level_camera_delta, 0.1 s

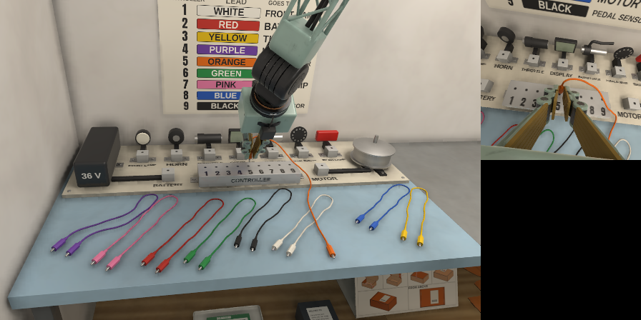R 60 453 874, -9 82 56, 99 0 16, 11. Base. Camera 1414, 3 49 87, 100 -6 0

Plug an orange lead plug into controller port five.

R499508499500500500489 B500500500
